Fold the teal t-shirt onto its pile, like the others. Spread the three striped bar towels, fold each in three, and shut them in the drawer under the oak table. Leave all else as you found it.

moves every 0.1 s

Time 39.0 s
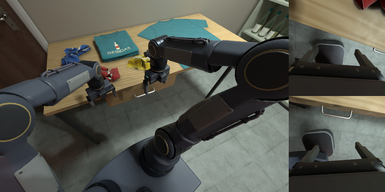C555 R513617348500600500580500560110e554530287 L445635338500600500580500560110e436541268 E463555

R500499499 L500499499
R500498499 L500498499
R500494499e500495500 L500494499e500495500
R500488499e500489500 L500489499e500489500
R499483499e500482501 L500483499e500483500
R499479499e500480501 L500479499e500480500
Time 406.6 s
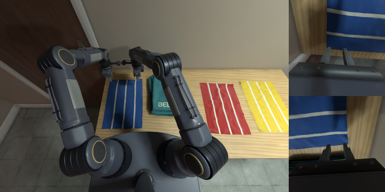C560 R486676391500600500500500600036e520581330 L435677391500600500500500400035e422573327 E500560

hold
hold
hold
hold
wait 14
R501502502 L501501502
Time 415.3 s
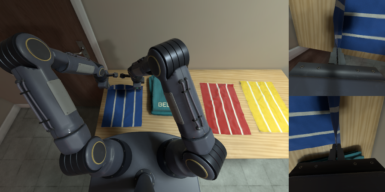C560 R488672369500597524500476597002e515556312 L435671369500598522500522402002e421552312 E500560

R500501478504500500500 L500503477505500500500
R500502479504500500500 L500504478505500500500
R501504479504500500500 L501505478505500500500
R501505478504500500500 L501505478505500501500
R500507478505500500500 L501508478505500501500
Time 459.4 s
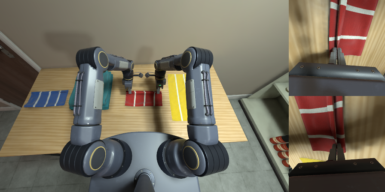C560 R525690367500596470501530596002e548578335 L471690367500596471499471404002e450578334 E500560

R500500502 L500500502
R500500503 L500500503
R500499503501500500500 L500499504
R500499503 L500499503501500500500e504503501
R500498503501500500500 L500499503e504502501
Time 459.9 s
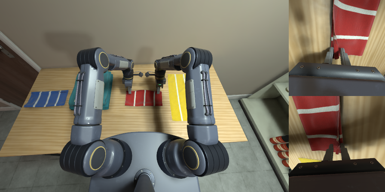C560 R525690369500596471501529596027e548579335 L471690369500596471499471404027e451579335 E500560

R500499504 L500499503501500500500
R500499505501500500500 L500499504501500500500
R500498507502500500500 L500498507502500500500
R500496510504500500500 L500496510504500500500
R500496511505500500500 L500496511505500500500
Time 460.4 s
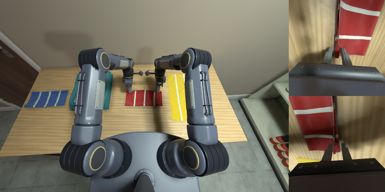C560 R525690373500597474501526597026e547580335 L471690373500597474499474403026e451579335 E500560

R501496511505500500500 L500496512505500500500
R501494510504500500500 L502494510504500500500
R502490509503500500503 L504491509503500500503
R504486509504500500500 L506486509504500500500
R506482511505500500505 L508482512505499500505
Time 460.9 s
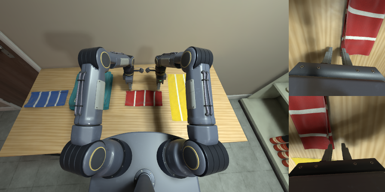C560 R526686379500598481501519598026e548577334 L473686379500598481499481402030e452577334 E500560

R508479513506499500500 L510478513506499500500
R510476515507499500500 L511476515507500500500
R512475514507500500500 L512475514507500500500
R513475512507500500500 L512475513507500500500
R513477510507500500500 L511477511507500500500
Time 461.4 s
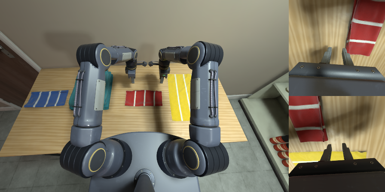C560 R531675386500600492500508600031e551569331 L478675386500600492500492400031e455570331 E500560

R512479509506500500503 L510479509506500500503
R510484507504500500500 L507484506504500500500
R508488505503500500500 L505488504503500500500
L502494502
hold
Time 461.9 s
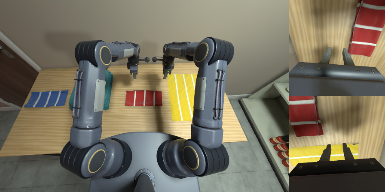C560 R536668390499600499500501600034e555564328 L482667390500600499500499400034e456566328 E500560

R500499499
R500499499
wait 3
L500499499
B501494500
B503483500
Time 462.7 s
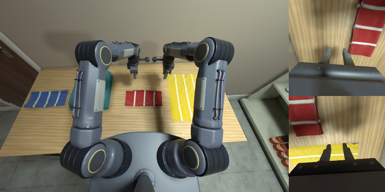C560 R536667390500600499500501600034e555564328 L482667390500600499500499400034e457566329 E500560

L501499499501500500500 B505470500
B508459499
B510448499
B511441500
B511436500
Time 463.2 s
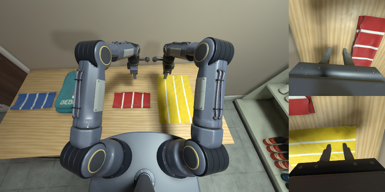C560 R536668390500600499500501600034e552564327 L482667390500600500500500400034e454566328 E500560

B512433499
B512434499
B512437499
B511441499
B510447499
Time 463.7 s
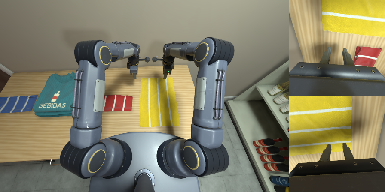C560 R536668390500600499500501600034e552564327 L482667390500600500500500400034e453566328 E500560

B508456500
B505469500
B503480500
hold
hold
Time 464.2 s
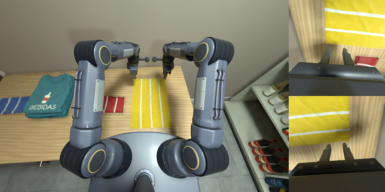C560 R535668389499600499500501600034e554564328 L481667390500600500500500400034e456566328 E500560

L499500499
hold
hold
hold
hold
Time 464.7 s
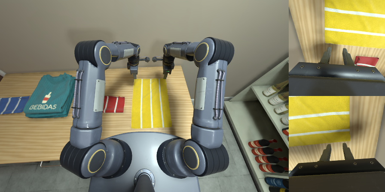C560 R536668390500600499500501600034e555564328 L482668390500600500500500400034e456566328 E500560

R500502503 L500502502
R501506507 L502506506
R502511512 L503511510
R502514515 L503514512
R502517516 L503518513
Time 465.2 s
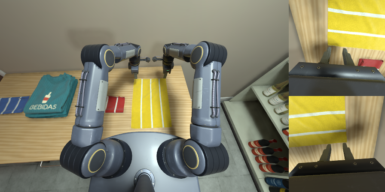C560 R536673395500600499500501600034e554570331 L483673394500600500500500400034e458572331 E500560

R502520516 L503521513
R501522515 L503522513
R500524514 L501523512499500500500
R500525511499500499500 L500525511498500500500
R500526508498500499500 L500526509498500500500
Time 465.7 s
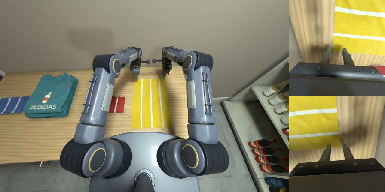C560 R537685403500600498500502600034e552585337 L484685401500600498500498400034e461587336 E500560

R500525505498500500500 L500526505
R500522502 L499522502499500500500
R500517500 L500517500
R500512499 L500512499
R500507499 L499507498
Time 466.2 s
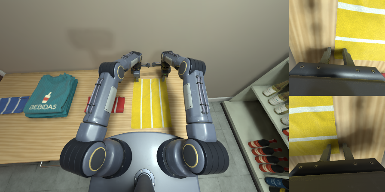C560 R537695404500600496500504600034e550596339 L484694402500600496500496400034e462599338 E500560

hold
hold
R500501499500500500496 L499502499500499500495
hold
hold
hold
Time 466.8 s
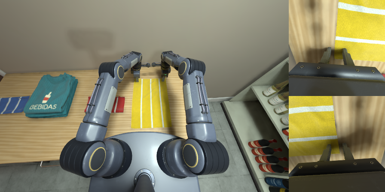C560 R537695404500600497500503600032e550596340 L484695403500600497501497400034e462599339 E500560

hold
hold
R500501499500499500495 L499502498500500500496
R500501498 L499502497
R499501497499500500496 L499502497499500500496
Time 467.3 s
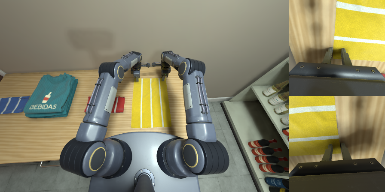C560 R537695404500600496500504600025e550596340 L484694403500600497501497400025e462599339 E500560

L499502496
R499501497499500500496 L499502496499500500495
R499501496
R500501495499500500495 L499502496498501500496
R500501495498500500500 L500502495
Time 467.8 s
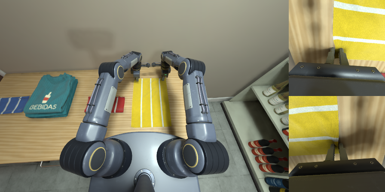C560 R537694403500600495500505600012e550596340 L484694402500600495500495400013e462599339 E500560

R500501496498500500494 L500502495499500500493
R499501496499500500494 L500502495499500500493
R499502495 L499502496499500500495
R499502495 L499502495
R499502494 L499502494
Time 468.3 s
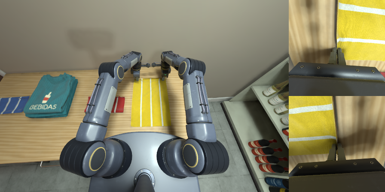C560 R537694402500600494500506600005e550596339 L484694401500600493500493400002e462599338 E500560

L499502494
R500502495
L500502496
R500502496 L500502496
hold
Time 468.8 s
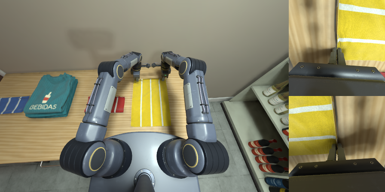C560 R537694401500600494500506600005e551595339 L484694400500600493500493400002e462598338 E500560

hold
hold
R500498496500500500500 L499498497501500500500
R500493495501500500500 L499493496
R499486495503500500495 L499486495503500500500
R499480494504500500500 L500480493504500500500
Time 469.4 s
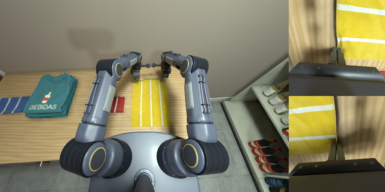C560 R537692400500600495500505600003e551590338 L484692398500600495500495400002e461593337 E500560

R500476491504500500500 L500476491504500500500
R500476488504500500500 L500476488503500500500
R500477486504500500500 L499477486504500500500
R500478485503500500500 L500479485504500500500
R500480482503500500500 L500480482504500500500
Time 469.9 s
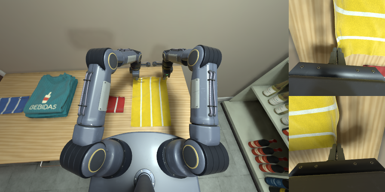C560 R537681394500600502500498600002e554574333 L484681393500600502500502400002e459576333 E500560

R499482480504500500500 L500482480503500500500
R499484477504500500500 L499484478504500500500
R500486476504500500500 L499487477504500500500
R500490474503500500500 L500490475504500500500
R500494474503500500500 L500494475503500500500
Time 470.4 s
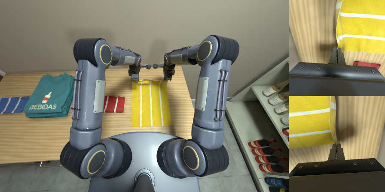C560 R537673383500600509500491600002e555560325 L484674382500600509500509400002e458561325 E500560

R500498474503500500500 L500497475503500500500
R500500474503500500500 L500499474503500500500
R500500473504500500500 L500500473503500500500
R499500473504500500500 L499501474503500500500
R499502474503500500500 L500503475503500500500
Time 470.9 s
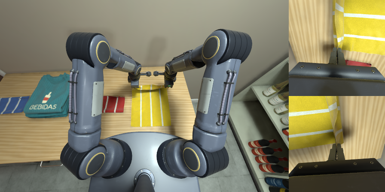C560 R537673370500599515500485599002e554551318 L484673369500599515500515401002e460553319 E500560

R500505476502500499500 L500505476503500501500
R500510477502500500500 L500510476503500501500
R500514477502500500500 L499513477
R500516478502500500500 L499516479502500500500
R500516479502500500500 L500517480502500500500
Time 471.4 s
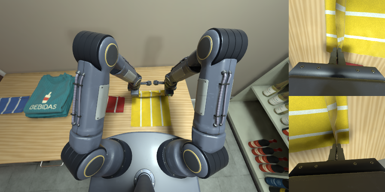C560 R537679359500598519500481598002e548550317 L484679358500598519500519402002e468551315 E500560

R500518480502500500500 L500518480502500500500
R500518481 L500518481
R499518483501499499500 L500518484501500500500
R499516486502500500500 L499516486501500500500
R500513489 L499513489
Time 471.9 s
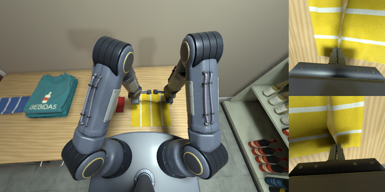C560 R537688350500598521500479598002e537554320 L484688350500598521500521402002e478556315 E500560

R501510492501500500500 L499509492501500500500
R500505496 L500505496
hold
hold
hold
hold
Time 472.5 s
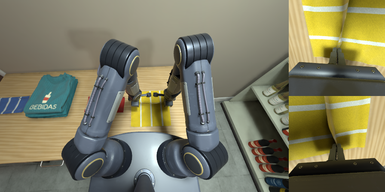C560 R537691348500598522500478598002e534557321 L484691348500598522500522402002e481558315 E500560

R500499498500500500524 L500499498500500500524
R499500496 L500499496
R499500495 L500500495
R500500494 L500500495
R500499494499500500500 L500500495
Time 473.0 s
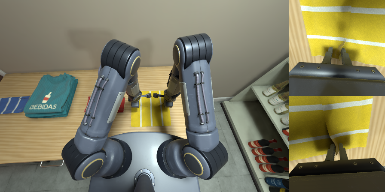C560 R537691347500598522500478598020e533557321 L484691346500598522500522402026e482558314 E500560

R500499494 L500499494499500500500
R500499495499500500500 L499499494
R500499494499500500500 L499499494499500500500
R499499491498500500500 L500499491498500500500
R499498487497500500500 L500498487496500499500
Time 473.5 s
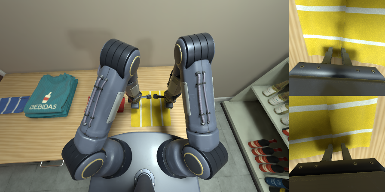C560 R537691343500598519500481598026e534556321 L484691343500598519500519402026e482557314 E500560

R500498485496500500500 L500498485496500499500
R500497485495500500500 L499497485496500500500
R500494488496500500500 L500494488496500500500
R500491491497500500504 L500491491496500500504
R500487491496500500500 L500487491495500500500
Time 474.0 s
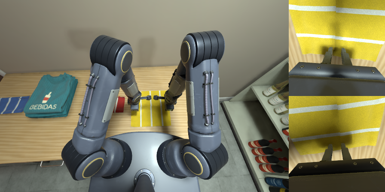C560 R537688338500599512500488599026e538553319 L484688337500599512500512401026e477554314 E500560

R500483490494500500507 L500483490494500500507
R500480489493500500500 L500481489494500500500
R499481488493500500500 L500481489494500500500
R499484490495500500500 L500484490495500500500
R499489493496500500500 L499489493496500500500
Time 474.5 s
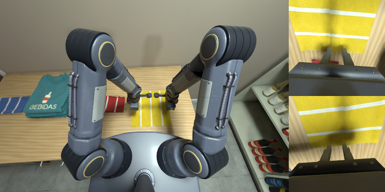C560 R537679333500600502500498600033e549546313 L484679332500600502500502400033e466547312 E500560

R500493496 L499494495
L500497498499500500500
hold
L500500500
B499500500
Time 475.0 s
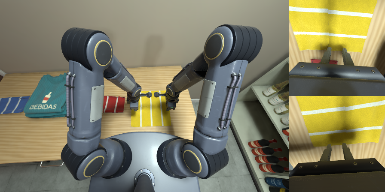C560 R537678332500600500500500600033e551545312 L484678332500600500500500400033e464547311 E500560

B490499500
B475498500
B460496501
B453495501
B457495501
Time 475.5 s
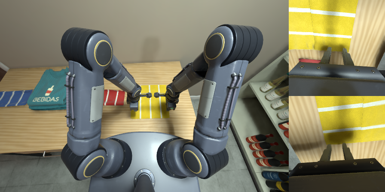C560 R537678332500600500500500600033e551545315 L484678332500600500500500400033e464546314 E500560

B469497500
hold
hold
hold
hold
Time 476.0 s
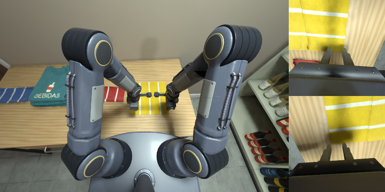C560 R537679332500600500500500600033e551545312 L484679332500600500500500400033e464547311 E500560

hold
hold
hold
hold
R499503498 L498503497
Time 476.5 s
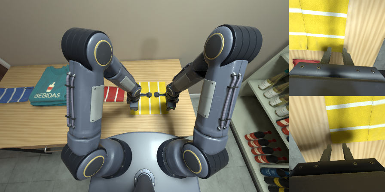C560 R537678332500600500500500600033e551545312 L484678332500600500500500400033e464547311 E500560

R498507496501500500500 L496507493501500500500
R497512494 L494512491
R496515493502500500500 L494515490502500500500
R496519494502500500500 L494519490502500500500
R497522495502500500500 L495521492502500500500
